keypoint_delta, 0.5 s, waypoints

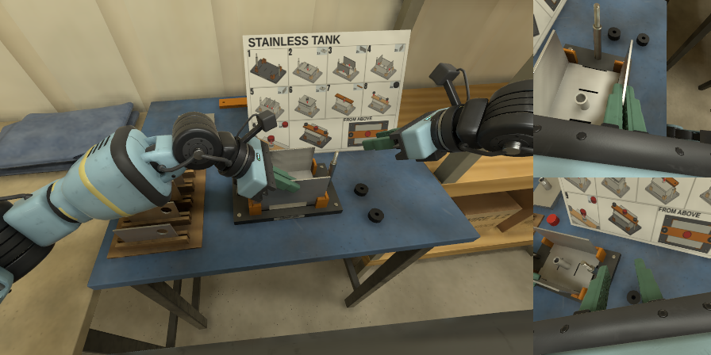R 224 314 362, -42 68 60, 82 0 58, 34. L 51 368 291, 76 64 9, 12 0 -99, 3. Base. Head -5 50. Camera 465, 0 77 64, 100 0 0

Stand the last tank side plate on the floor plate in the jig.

R500500500 L500512499500499505501499496 B500500500
